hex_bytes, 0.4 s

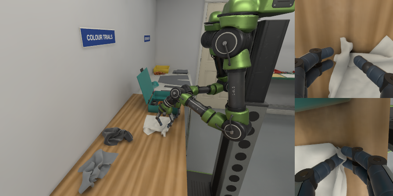R 213 606 1069, 0 100 1, 96 1 -28, 0, tips 0 -9 145, 12 4 147, -12 3 147. L 112 548 863, 0 100 0, -96 0 29, 33, tips 0 25 145, 12 -25 146, -12 -25 146. Base. Camera 1494, 0 38 92, 100 0 0

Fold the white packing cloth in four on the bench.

800800800800800800FFF8008008008008008008008008008B37DF94C7EC7FF798BD68008118008007F78058007F6807800800800
